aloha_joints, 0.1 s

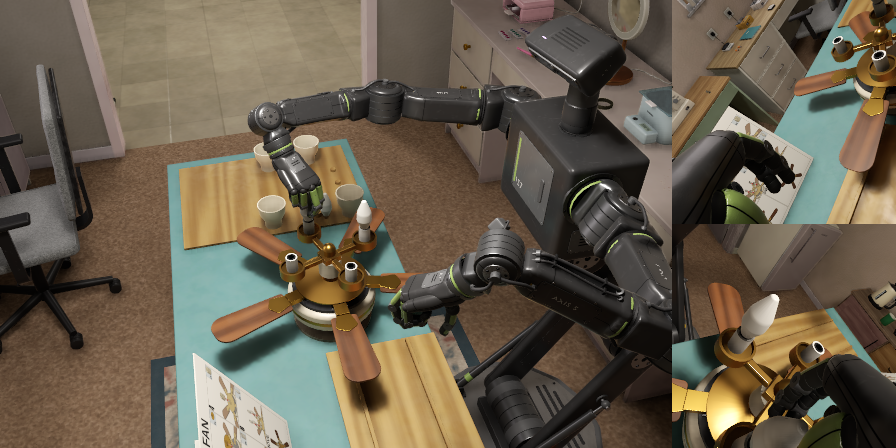R joints 95 17 -87 34 125 -104 -97, 553 -146 270, 0 -1 -100, -51 86 -1, 28, tips 15 22 124, 24 65 126, 6 64 126, -10 40 66, -21 39 60. L joints 118 77 -92 102 107 -76 -7, 432 346 368, 0 -1 -100, -82 57 -1, 49, tips 15 -15 124, 24 -78 125, 6 -79 126, -9 -40 66, -22 -39 60. Torso joints 462. Base. Camera 709 1088 1220, -14 -77 -63, -98 21 -4
[2.055, 1.346, -1.614, 1.786, 1.863, -1.328, -0.117, 0.51, 0.015, -0.015, 0.124, 0.024, -0.078, 0.125, 0.006, -0.079, 0.126, -0.009, -0.040, 0.066, -0.022, -0.039, 0.060, 1.652, 0.301, -1.512, 0.595, 2.188, -1.817, -1.689, 0.29, 0.015, 0.022, 0.124, 0.024, 0.065, 0.126, 0.006, 0.064, 0.126, -0.010, 0.040, 0.066, -0.021, 0.039, 0.060, 0.462, 0.000, 0.000, 0.000]

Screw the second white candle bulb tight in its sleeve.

[2.055, 1.344, -1.614, 1.786, 1.862, -1.328, -0.116, 0.51, 0.015, -0.014, 0.124, 0.024, -0.078, 0.125, 0.006, -0.079, 0.126, -0.009, -0.040, 0.066, -0.021, -0.039, 0.059, 1.648, 0.346, -1.503, 0.674, 2.190, -1.763, -1.610, 0.12, 0.017, 0.047, 0.118, 0.022, 0.055, 0.122, 0.005, 0.055, 0.121, -0.010, 0.040, 0.063, -0.020, 0.039, 0.057, 0.462, 0.000, 0.000, 0.000]
